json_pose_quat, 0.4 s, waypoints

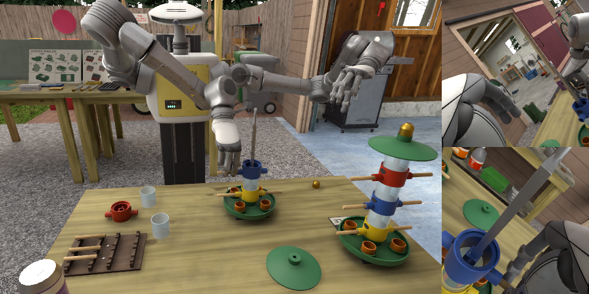R 591 95 140, 0 -3 -100, 100 -4 0, 3, tips 17 39 134, 25 58 135, 1 57 135, -11 46 60. L 552 435 312, 29 -40 -87, -51 70 -50, 66, tips 12 -10 134, 25 -92 136, 7 -92 135, -11 -44 72. Base. Camera 1238 -67 513, -89 19 -41, 20 98 1
{"right": {"position": [0.591, 0.095, 0.140], "rotation": [0.012, 0.722, 0.692, -0.011], "gripper": 0.003, "thumb": [0.017, 0.039, 0.134], "index": [0.025, 0.058, 0.135], "middle": [0.001, 0.057, 0.135], "ring": [-0.011, 0.046, 0.060]}, "left": {"position": [0.552, 0.435, 0.312], "rotation": [0.080, -0.299, 0.918, -0.246], "gripper": 0.066, "thumb": [0.012, -0.010, 0.134], "index": [0.025, -0.092, 0.136], "middle": [0.007, -0.092, 0.135], "ring": [-0.011, -0.044, 0.072]}, "base": [0.000, 0.000, 0.000]}

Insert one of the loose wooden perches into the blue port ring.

{"right": {"position": [0.591, 0.094, 0.140], "rotation": [0.012, 0.723, 0.691, -0.012], "gripper": 0.004, "thumb": [0.016, 0.038, 0.133], "index": [0.025, 0.059, 0.135], "middle": [0.004, 0.058, 0.135], "ring": [-0.011, 0.046, 0.061]}, "left": {"position": [0.552, 0.434, 0.312], "ring": [-0.011, -0.044, 0.071]}}
